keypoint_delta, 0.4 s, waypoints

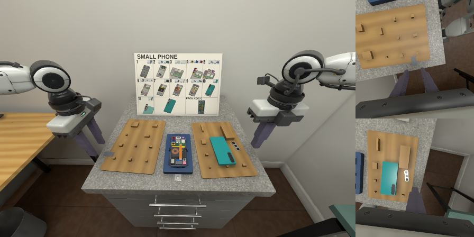R 272 352 282, 0 100 -1, 100 0 4, 0. L -291 373 285, 0 100 0, -8 0 -100, 42. Base. Head 0 40. Camera 418, 0 64 76, 100 0 0

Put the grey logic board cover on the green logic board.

R500500500495500500504500500 L512512498501500518498500482 B500500500 E501500
